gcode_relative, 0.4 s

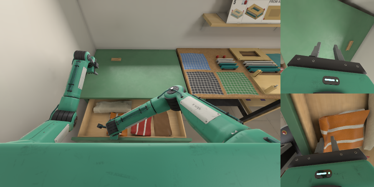R 343 177 704, 15 14 -98, 99 -1 15, 24. L 759 346 909, 42 -1 -91, 91 -1 42, 45. Base. Head 0 55. Camera 128 2 1503, 57 0 -82, 0 -100 0

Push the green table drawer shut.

T1 G91 G1 X-2.6 Y0.4 Z27.1
